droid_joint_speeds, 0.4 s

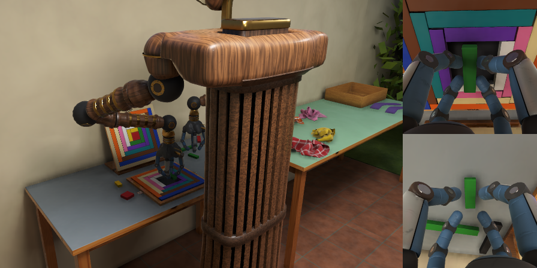R joints 63 70 -112 106 64 -76 -5, 589 -317 864, 0 0 -100, 58 82 0, 48, tips 0 -34 179, 34 0 178, 0 34 178, -33 0 179. L joints 25 69 -118 117 58 -77 55, 426 -15 853, 0 0 -100, -68 73 0, 36, tips 0 28 178, 28 0 178, 1 -27 178, -27 0 177. Torso joints 454. Base. Camera -905 949 1715, 70 -62 -36, -66 -75 1

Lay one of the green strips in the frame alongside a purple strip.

[-0.01, -0.02, -0.01, -0.03, -0.02, 0.01, -0.01, 0.76, 0.000, 0.000, 0.000, 0.000, 0.000, 0.000, 0.000, 0.000, 0.000, 0.000, 0.000, 0.000, 0.03, -0.03, 0.05, -0.13, 0.22, 0.06, -0.19, 0.89, 0.000, 0.000, 0.000, 0.000, 0.000, 0.000, 0.000, 0.000, 0.000, 0.000, 0.000, 0.000, 0.000, 0.000, 0.000, 0.000]
